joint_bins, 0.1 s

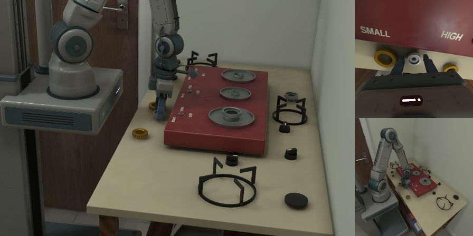R joints -32 27 -26 144 29 21 -35, 328 32 846, -12 -4 -99, 25 -97 1, 51. Torso joints 521. Base. Camera 597 -1652 1627, -11 90 -42, 99 14 3

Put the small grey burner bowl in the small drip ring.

128 128 128 128 128 128 128 26 128 128 128 128
